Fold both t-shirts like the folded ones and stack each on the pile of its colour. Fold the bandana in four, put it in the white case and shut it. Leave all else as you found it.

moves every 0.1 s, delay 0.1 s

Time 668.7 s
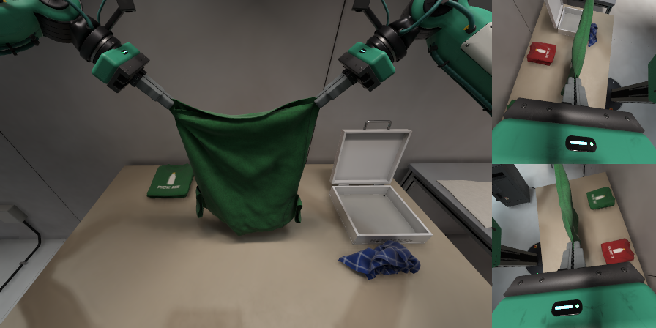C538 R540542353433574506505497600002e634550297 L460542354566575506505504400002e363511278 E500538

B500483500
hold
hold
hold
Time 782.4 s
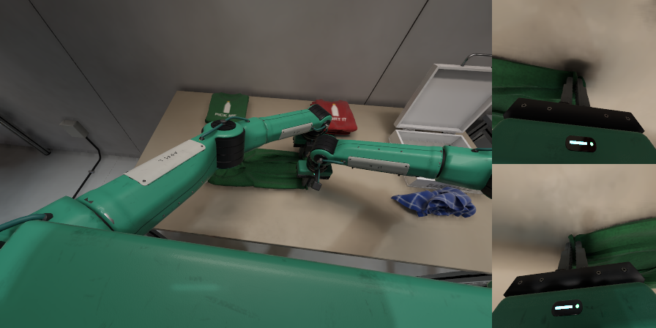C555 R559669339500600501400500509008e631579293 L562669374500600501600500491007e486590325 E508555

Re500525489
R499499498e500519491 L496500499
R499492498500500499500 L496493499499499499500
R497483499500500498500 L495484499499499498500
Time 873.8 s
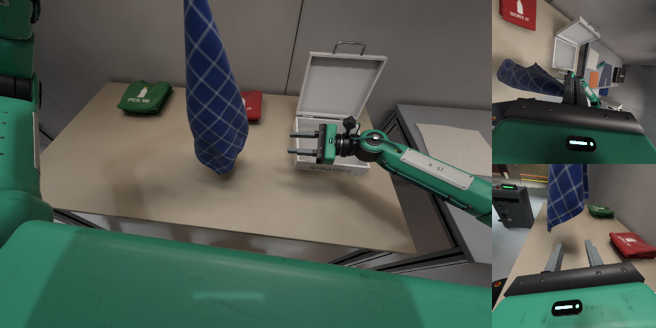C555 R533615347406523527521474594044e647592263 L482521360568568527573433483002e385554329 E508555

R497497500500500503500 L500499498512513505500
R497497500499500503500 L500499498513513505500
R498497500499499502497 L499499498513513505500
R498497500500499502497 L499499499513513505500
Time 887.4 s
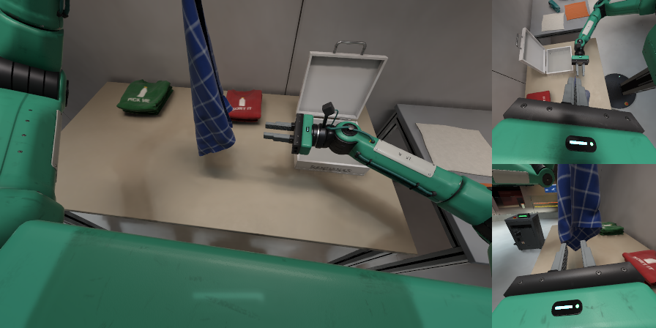C555 R513603349402506521520487597026e637599275 L482521360572569488464522409002e395557334 E508555

R496498499 L500499498500504499500
R497498499 L499498498500502500500
hold
hold
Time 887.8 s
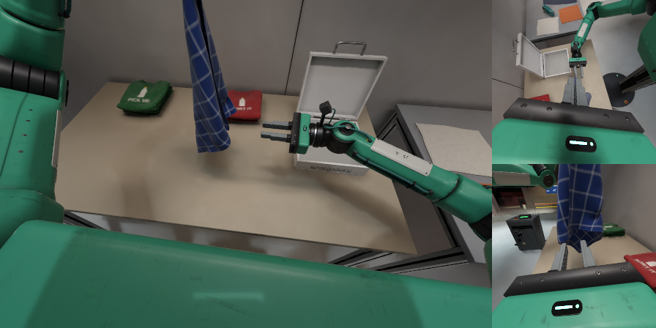C555 R512603349402505520519487597026e636599277 L482521359572568484459522412002e395556334 E508555

hold
hold
hold
hold
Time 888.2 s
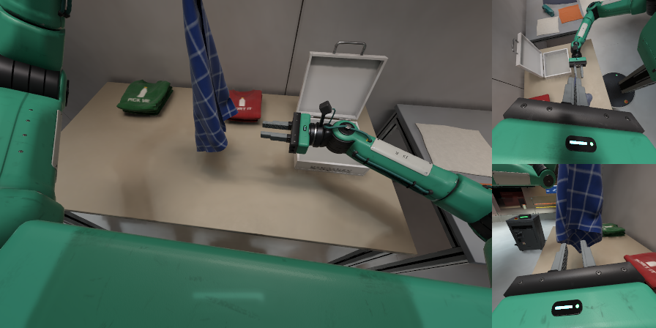C555 R512603349402505520519487597026e636599277 L482521360572568484459522412002e395556334 E508555

hold
hold
hold
hold
hold
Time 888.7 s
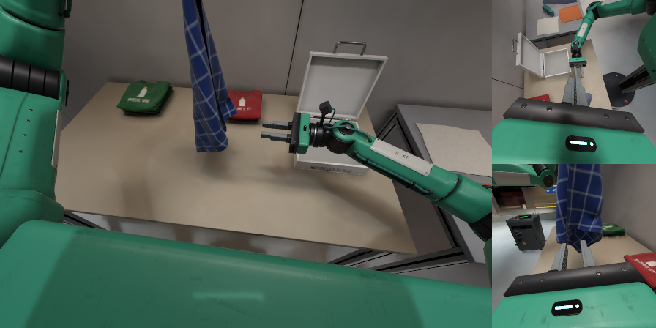C555 R512603349402505520519487597026e636599277 L482521360572568484459522412002e395556334 E508555

hold
hold
hold
hold
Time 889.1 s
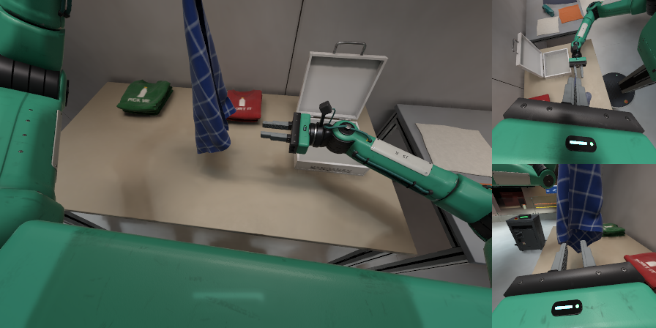C555 R512603349402505520519487597026e636599277 L482521360572568484459522412002e395556334 E508555

hold
hold
hold
hold
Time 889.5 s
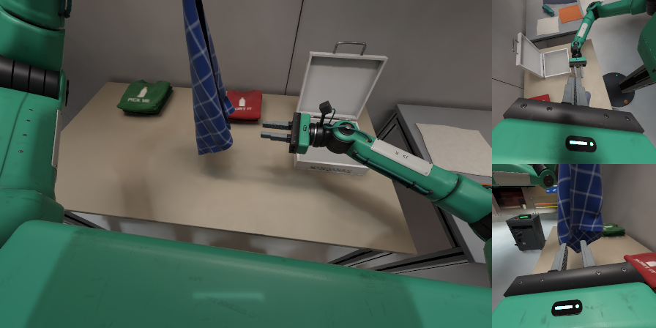C555 R512603349402505520519487597026e636599277 L482521360572568484459522412002e395556334 E508555

hold
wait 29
R498498496499502500500
R496498493498504500497
R492497491496507500500
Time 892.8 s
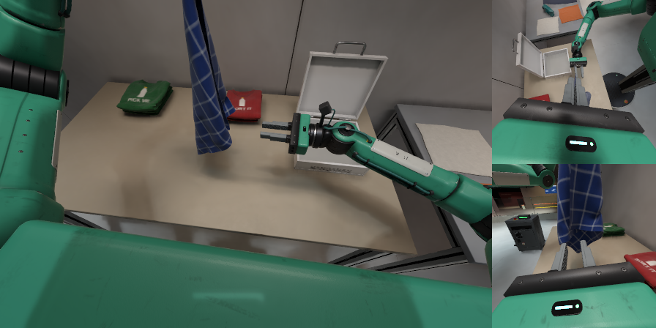C555 R511602348403505522521488597026e636599276 L482521360572568484459522412002e395556334 E508555

R489497490495509501500
R487496490496510501500
R486496491496510501500
R485496493496509502500
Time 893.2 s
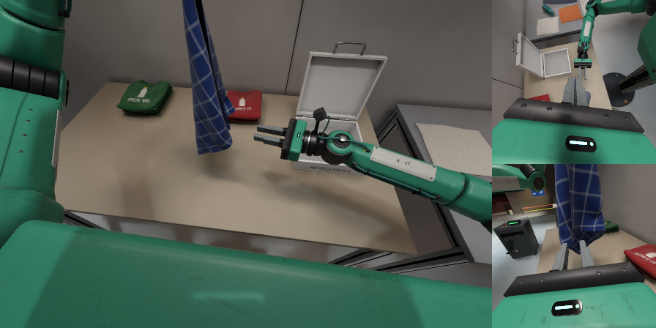C555 R506602345406506534534494594023e637594278 L482521360572568484459522412002e395556334 E508555

R484497494497509502500
R484498496498509502500
R484498499499508501500
R484499502499506501500
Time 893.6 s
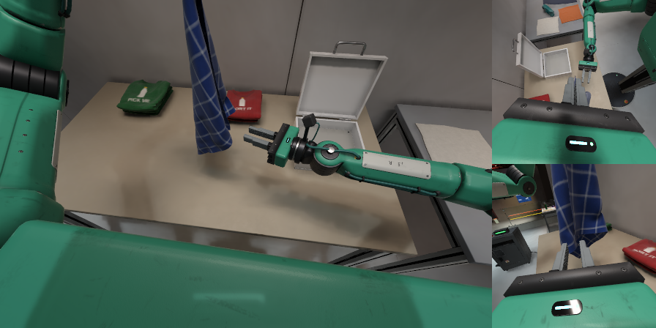C555 R500601343411505546546499589023e636587285 L482521360572568484459522412002e395556334 E508555

R484499505500505501500
R486499506500504500500
R489499506500503500500
R493499506500502500500
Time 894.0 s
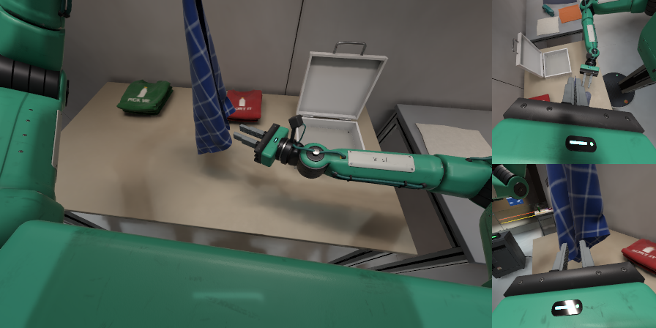C555 R493601346415505552552500585023e630586292 L482521360572568484459522412002e395556334 E508555

R495499504
hold
R499499499
hold
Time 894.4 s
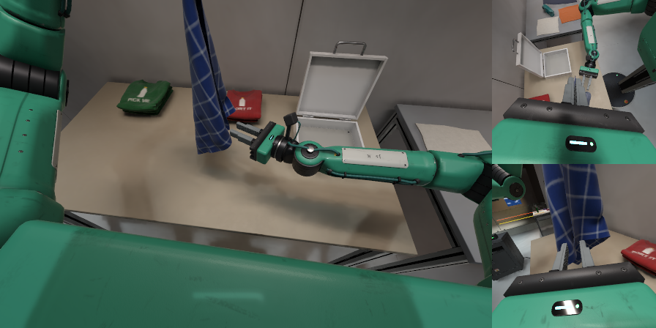C555 R492601348415505553553500585023e627585295 L482521360572568484459522412002e395556334 E508555

hold
R499499500
R497499502
R494499503
R492500504
R491500505
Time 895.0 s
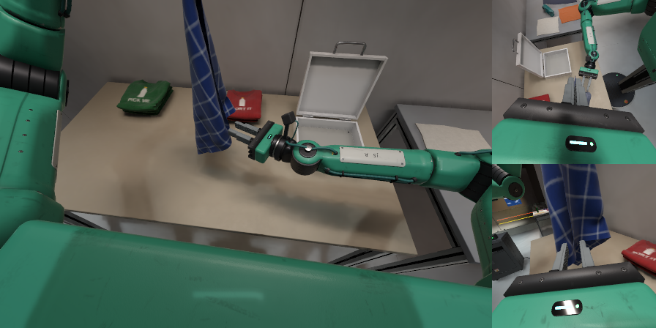C555 R490601349415505553553500585023e626585296 L482521360572568484459522412002e395556334 E508555

R491499505
R493499504
R494499503
R495499502
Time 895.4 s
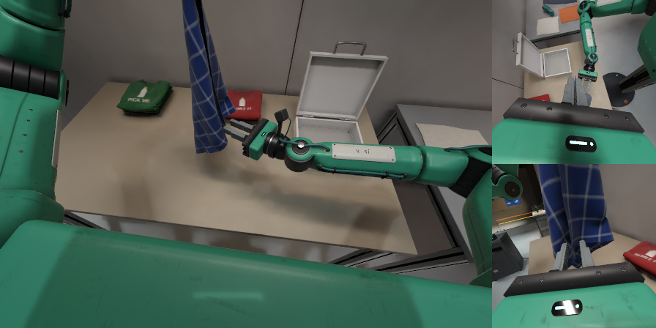C555 R487601351415505553553500585023e622585299 L482521360572568484459522412002e395556334 E508555

R497499502
hold
hold
hold
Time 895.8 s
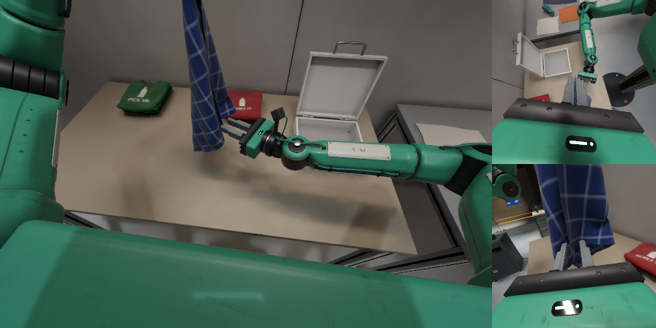C555 R485601353415505553553500585023e621585300 L482521360572568484459522412002e395556334 E508555

hold
hold
hold
hold
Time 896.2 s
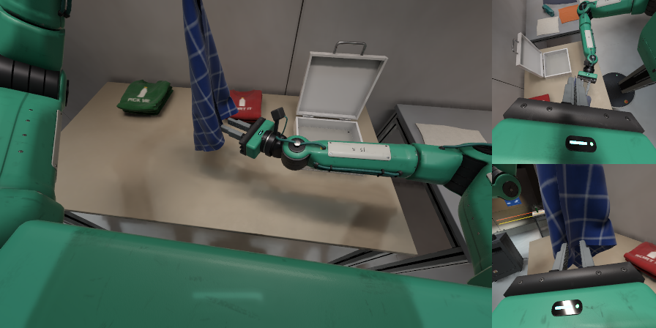C555 R485601353415505553553500585023e621585300 L482521360572568484459522412002e395556334 E508555

hold
hold
hold
hold
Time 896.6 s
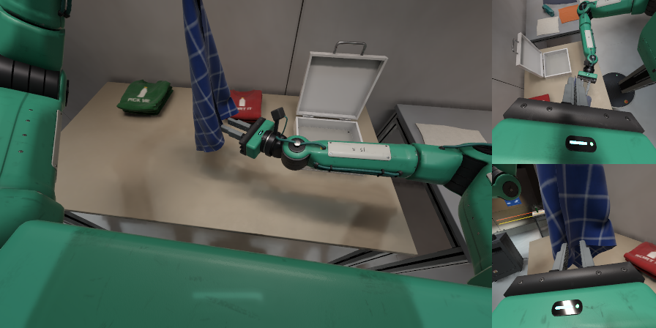C555 R485601353415505553553500585023e621585300 L482521360572568484459522412002e395556334 E508555

hold
hold
hold
hold
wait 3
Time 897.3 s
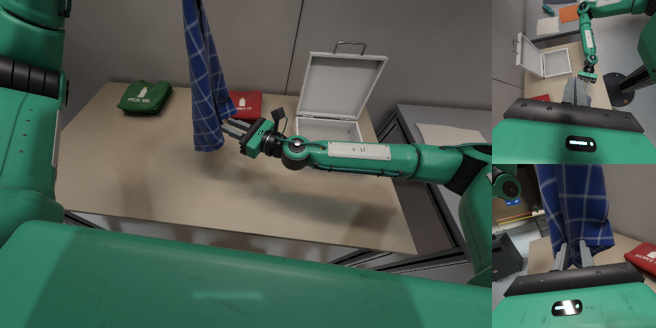C555 R485601353415505553553500585023e621585300 L482521360572568484459522412002e395556334 E508555

hold
hold
hold
hold
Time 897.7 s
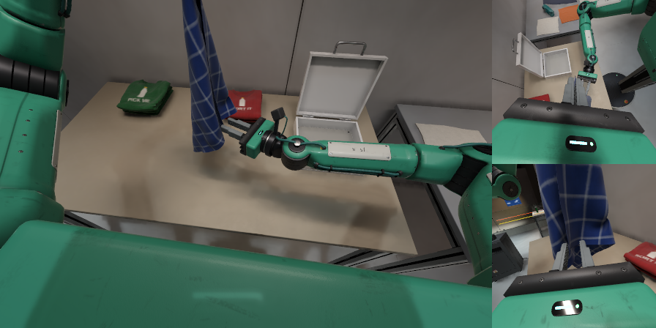C555 R485601353415505553553500585023e621585300 L482521360572568484459522412002e395556334 E508555

hold
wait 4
R500499500
R500499502
R499499505
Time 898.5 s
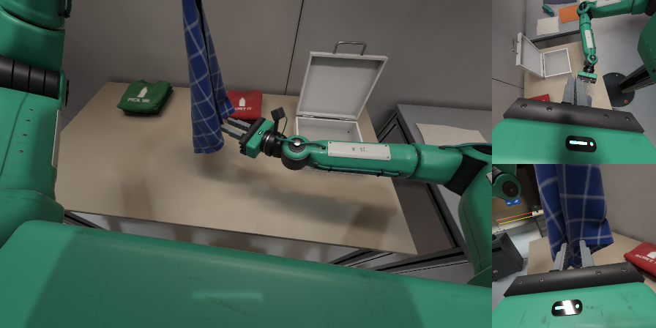C555 R485601353415505553553500585023e621585300 L482521360572568484459522412002e395556334 E508555

R498499506
R497499505
R496499503
R497499501
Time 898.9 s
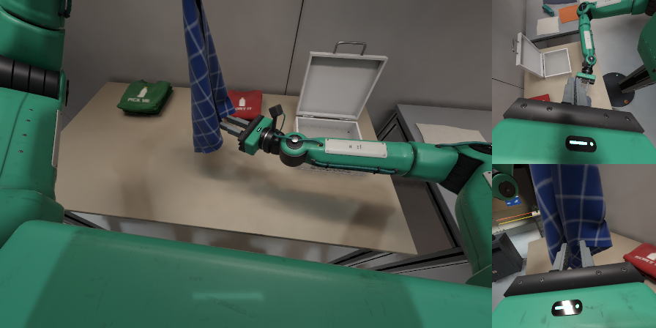C555 R484601356415505553553500585023e619585301 L482521360572568484459522412002e395556334 E508555

R498499500
hold
hold
R500499499
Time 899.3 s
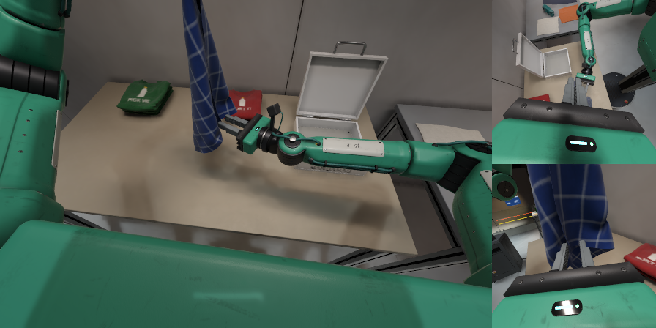C555 R483601356415505553553500585023e618585302 L482521359572568484459522412002e395556334 E508555

hold
hold
hold
hold
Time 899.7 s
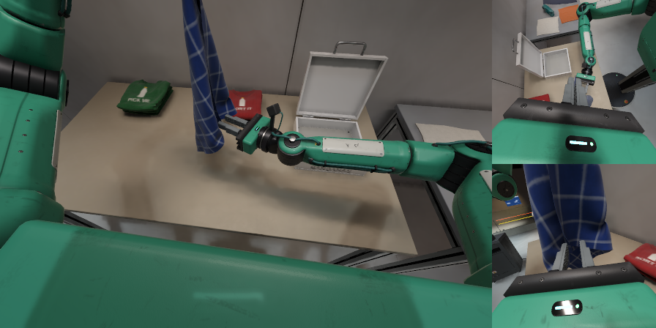C555 R483601356415505553553500585023e618585302 L482521359572568484459522412002e395556334 E508555

hold
hold
hold
hold
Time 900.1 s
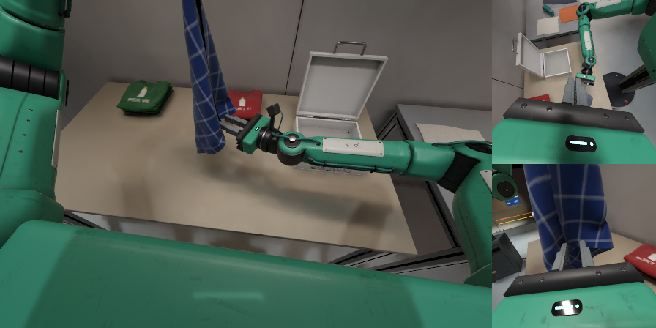C555 R483601356415505553553500585023e618585302 L482521360572568484459522412002e395556334 E508555

hold
hold
hold
hold
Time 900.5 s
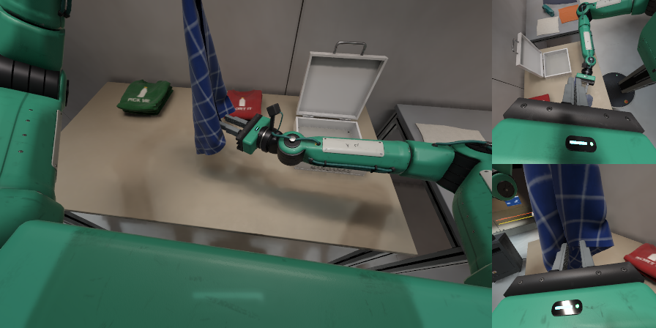C555 R483601356415505553553500585023e618585302 L482521360572568484459522412002e395556334 E508555

hold
hold
hold
hold
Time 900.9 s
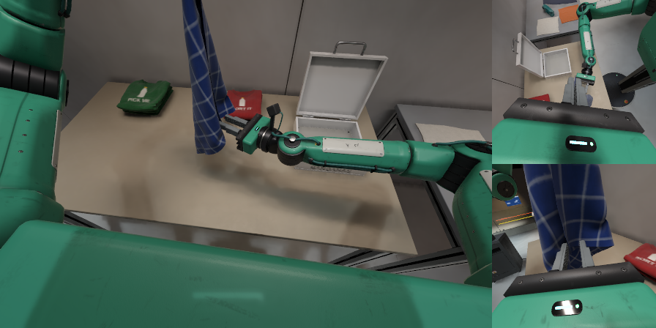C555 R483601356415505553553500585023e618585302 L482521360572568484459522412002e395556334 E508555

hold
hold
hold
hold
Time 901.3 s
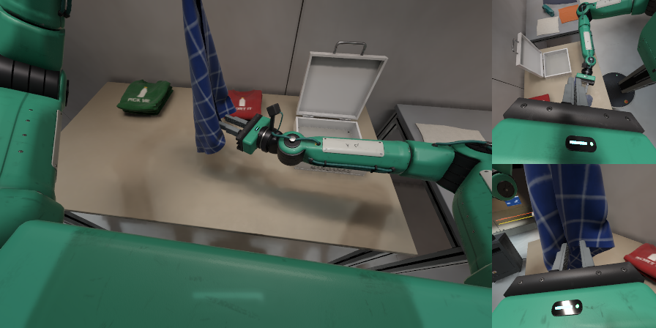C555 R483601356415505553553500585023e618585302 L482521360572568484459522412002e395556334 E508555

hold
hold
hold
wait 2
R497498498
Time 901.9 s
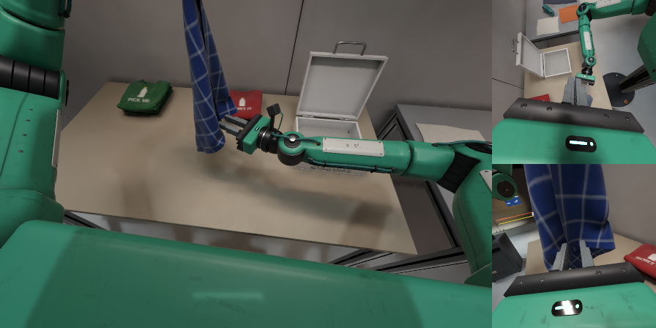C555 R483601356415505553553500585023e618585302 L482521359572568484459522412002e395556334 E508555

R494498499500501500495
R492499500
R494500501500500500491
R496499500
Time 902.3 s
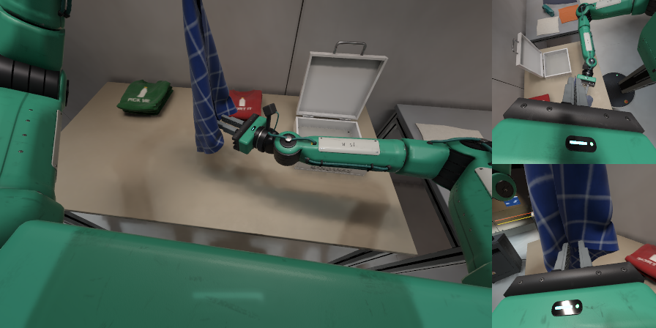C555 R480601356416505554554500584010e616585304 L482521360572568484459522412002e395556334 E508555

R498499498
hold
hold
R501499498500500500491
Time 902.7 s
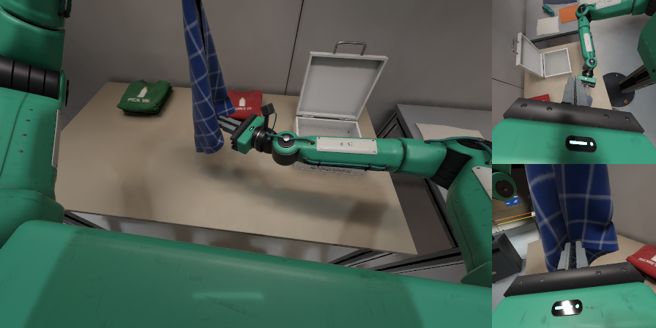C555 R479601356416505553553500585009e615585304 L482521359572568484459522412002e395556334 E508555

hold
hold
hold
hold
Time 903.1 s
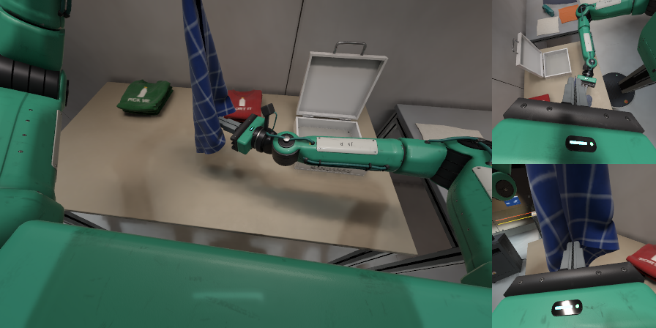C555 R479601356416505553553500584002e615585304 L482521359572568484459522412002e395556334 E508555

hold
hold
hold
hold
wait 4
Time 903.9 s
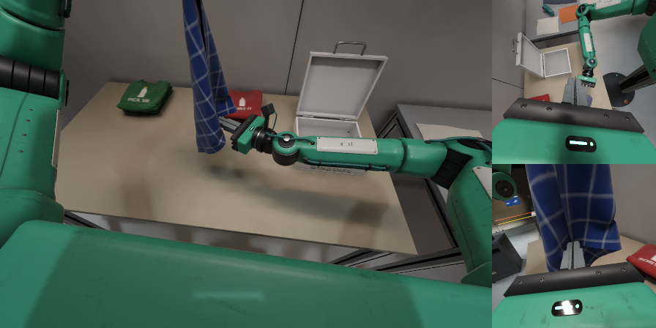C555 R479601356416505553554500584002e615585304 L482521359572568484459522412002e395556334 E508555

hold
hold
R507499498500497500500 L495502499500499500500
R516499496499495499500 L488504499499498500500
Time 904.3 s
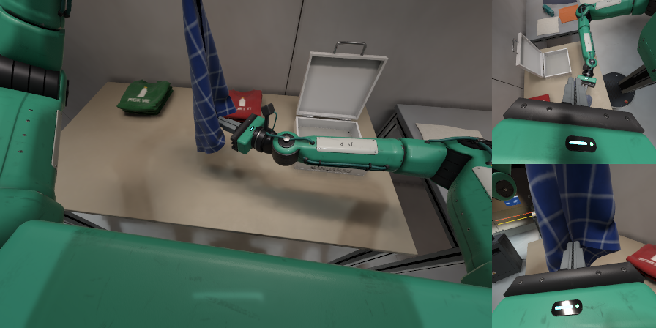C555 R480601356415505553553500585002e615585304 L482521359572568484459522411002e395556334 E508555

R526498495499492498500 L480507499498497500500
R532497493499489498500 L474511498497497500500
R536496492498487497500 L471514497496496500500
R536495491499487495500 L471517496496496500500
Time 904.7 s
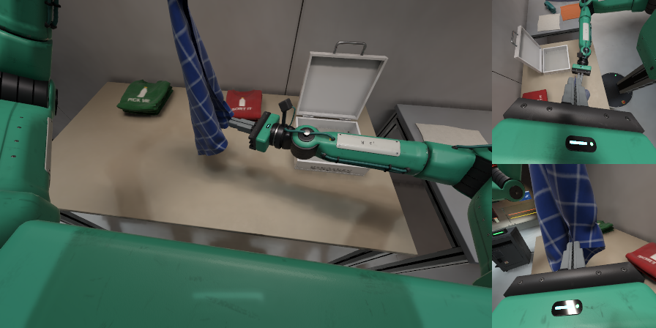C555 R491601354409508542542501591002e624584298 L472526360572567485463519409002e389560331 E508555

R531493490500487492500 L474517494497496500500
R526491488500488490500 L476517493497497500500
R522490486500489488500 L479517491497497500500
R520489485499489487500 L481518490498497500500
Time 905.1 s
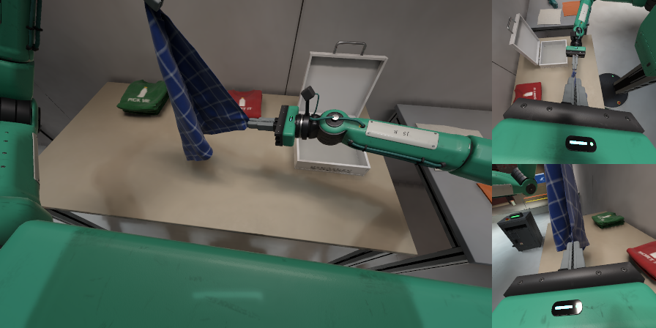C555 R504598350405520525525498597002e635576290 L461533358573566485469514406002e378566323 E508555

R519487484498491486500 L482520488498497501500
R518485482497493485500e505441497 L483522486497497501500e477511476
R517484481497496484500 L484523483497497500500
R515484480497498484500 L484523482497497500500
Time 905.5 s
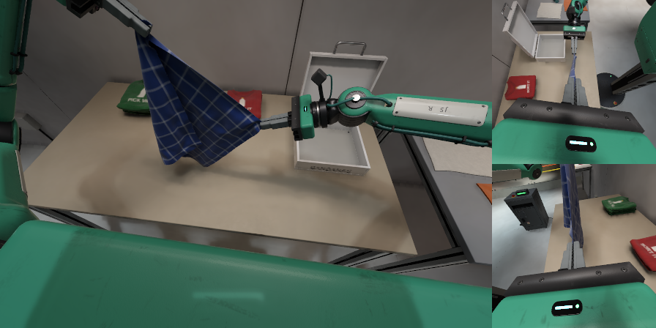C555 R511593343409539513513497599002e639554288 L453543353574566487473511404002e368571314 E508555

R513484479497499484500 L486523481497497500500
R511484479496499484500 L488522481497497500500
R509485479496499483500 L490523481497497500500
R508485479497499483500 L492522481498497500500
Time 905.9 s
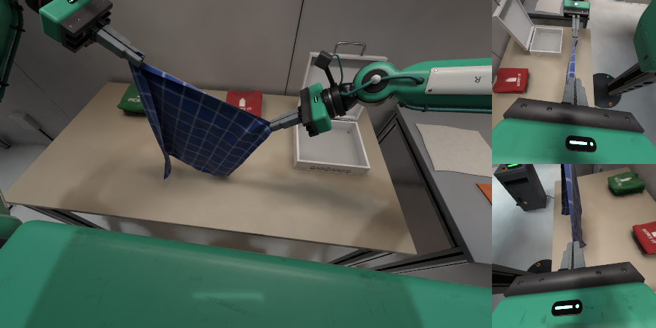C555 R517586335420560509512500599002e638529284 L448553346575565487478507403002e358575301 E508555

R506484479498499483500 L494522480498498501500
R506484479498500484500 L495522480498498501500
R505484480498500484500e476454487 L496522481497497500500
R504484481498501484500e474456487 L497521481
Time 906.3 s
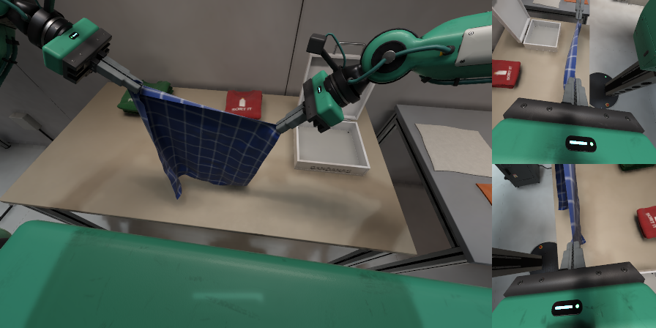C555 R519580327437577507512501599002e631508279 L445563338575565488482504402002e350575288 E508555

R503486482499502485500 L497520482498498500500
R502488484499502487500 L497517484498498500500
R502491488499501490500 L498512488
R501493492499500493500 L500508492
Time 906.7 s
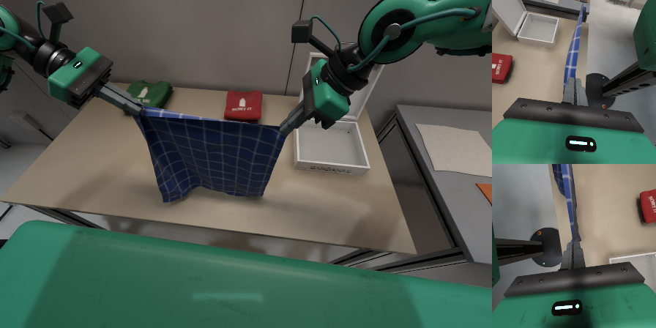C555 R520575320454589507514500599002e621491273 L444571332576564489485500401002e344568274 E508555

R501496496 L501504496500499501500
R501498498500500499500
hold
L500498498
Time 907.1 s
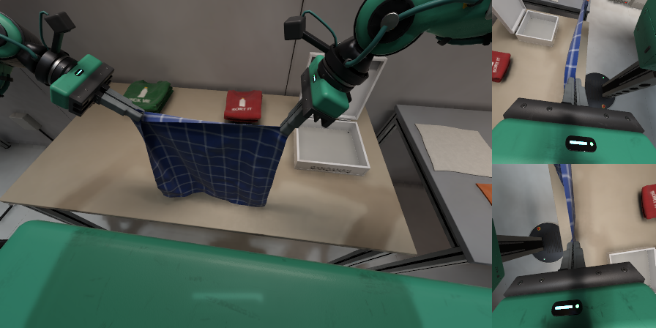C555 R520573319458591506514500599002e617487272 L444573330576564489486500401002e342565271 E508555

hold
hold
hold
hold
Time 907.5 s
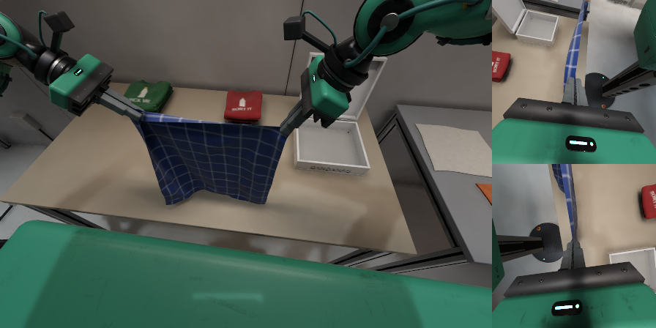C555 R520573319458591506514500599002e617487272 L444573330576565489486500401002e342564270 E508555

hold
hold
hold
hold
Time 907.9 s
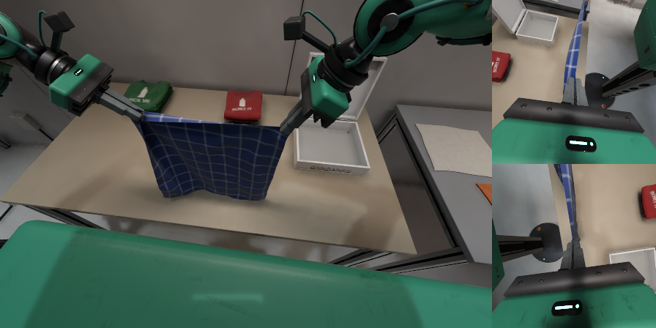C555 R520573319458591506514500599002e617487272 L444573330576565489486500401002e342564270 E508555

hold
hold
hold
hold
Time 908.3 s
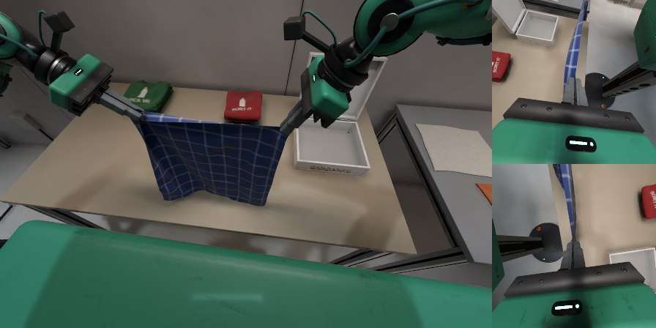C555 R520573319458591506514500599002e617487272 L444573330576565489486500401002e342564270 E508555

hold
hold
hold
hold
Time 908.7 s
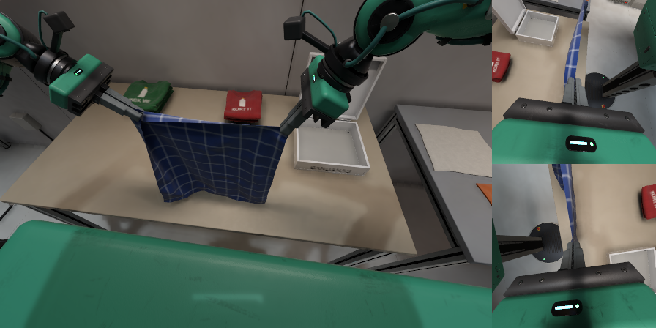C555 R520573319458591506514500599002e617487272 L444573330576565489486500401002e342564270 E508555

hold
hold
hold
hold
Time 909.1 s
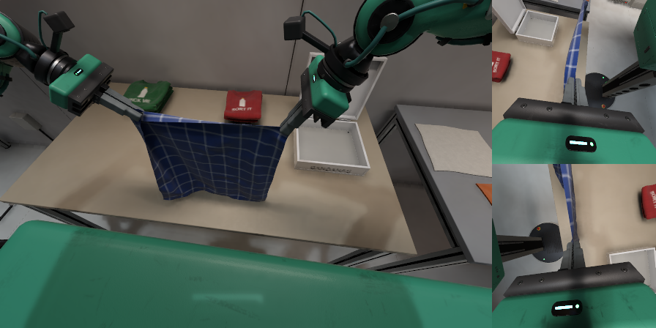C555 R520573319458591506514500599002e617487272 L444573330576565489486500401002e342564270 E508555

hold
hold
hold
hold
